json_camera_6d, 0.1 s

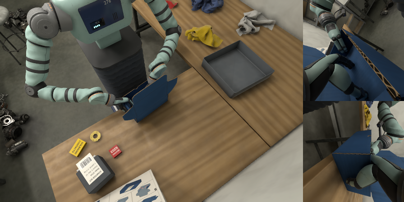R -118 55 926, 43 78 47, 83 -54 14, 7, tips 11 28 104, 17 48 103, 4 46 106. L -12 -7 965, 21 63 75, 75 -59 29, 70, tips 11 4 104, 17 -78 106, 3 -79 105. Base. Camera 1710, -6 -45 -89
{"right": {"position": [-0.118, 0.055, 0.926], "rotation": [-0.365, -0.325, 0.872, 0.828, -0.542, 0.145], "gripper": 0.007, "thumb": [0.011, 0.028, 0.104], "index": [0.017, 0.048, 0.103], "middle": [0.004, 0.046, 0.106]}, "left": {"position": [-0.012, -0.007, 0.965], "rotation": [-0.624, -0.504, 0.598, 0.753, -0.592, 0.287], "gripper": 0.070, "thumb": [0.011, 0.004, 0.104], "index": [0.017, -0.078, 0.106], "middle": [0.003, -0.079, 0.105]}, "base": [0.000, 0.000, 0.000]}

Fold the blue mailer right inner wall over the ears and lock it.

{"right": {"position": [-0.110, 0.070, 0.919], "rotation": [-0.348, -0.327, 0.879, 0.836, -0.531, 0.134], "gripper": 0.000, "thumb": [0.012, 0.039, 0.101], "index": [0.017, 0.048, 0.103], "middle": [0.004, 0.042, 0.103]}, "left": {"position": [-0.004, 0.011, 0.962], "rotation": [-0.611, -0.514, 0.602, 0.765, -0.580, 0.280], "gripper": 0.056, "thumb": [0.013, -0.001, 0.105], "index": [0.017, -0.078, 0.105], "middle": [0.003, -0.078, 0.105]}, "base": [0.000, 0.000, 0.000]}
